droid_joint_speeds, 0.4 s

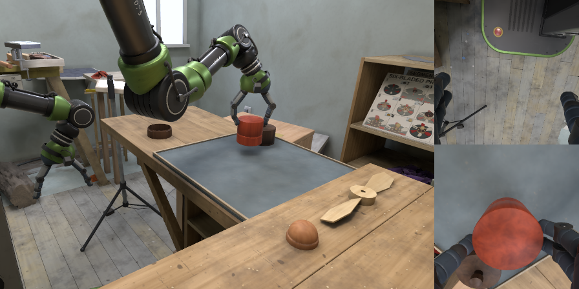R joints -22 19 92 -32 -87 -129, 591 -71 917, -1 0 -100, -82 57 1, 70, tips 0 -43 145, 12 44 146, -12 44 146. L joints 1 -40 109 0 -108 -1, 101 222 699, 0 0 -100, -100 0 0, 126, tips 0 75 145, 12 -74 147, -12 -74 147. Torso joints 653. Base. Camera -68 -714 1196, 59 72 -37, 78 -62 4

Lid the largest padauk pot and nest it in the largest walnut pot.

[-0.47, 0.06, -0.09, -0.19, -0.29, 0.44, 0.56, 0.000, 0.000, 0.000, 0.000, 0.000, 0.000, 0.000, 0.000, 0.000, 0.00, 0.00, 0.00, 0.00, 0.00, 0.00, 0.00, 0.000, 0.000, 0.000, 0.000, 0.000, 0.000, 0.000, 0.000, 0.000, 0.000, 0.000, 0.000, 0.000]
